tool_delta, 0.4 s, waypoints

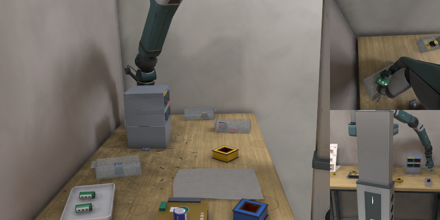R -134 360 1297, -58 79 -21, 62 59 52, 9, tips 15 30 124, 16 63 125, 7 44 64. Base. Camera 386, -1 24 97, 100 6 0

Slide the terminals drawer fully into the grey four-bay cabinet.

R505483469500497490499t500500500i500500500m500499499 B500500500
